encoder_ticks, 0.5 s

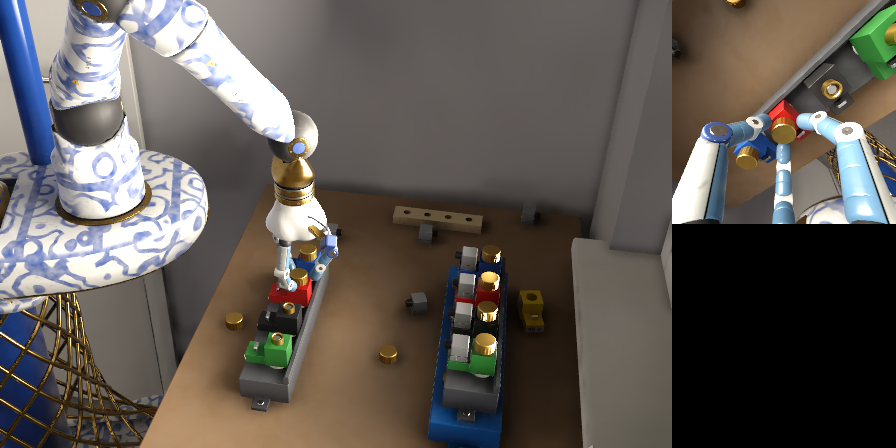R joints 72 34 50 128 -44 37 -167, 374 -173 921, 1 0 -100, -100 4 -1, 35, tips 0 -25 147, 22 12 147, -22 12 147. Torso joints 586. Base. Camera 301 -1218 1758, 10 81 -58, 99 -13 0
2866,2436,2617,3499,1542,2472,148,35,0,-25,147,22,12,147,-22,12,147,586,0,0,2048

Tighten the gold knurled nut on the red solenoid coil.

2890,2454,2649,3500,1511,2488,177,23,0,-20,146,16,9,147,-16,9,147,586,0,0,2048
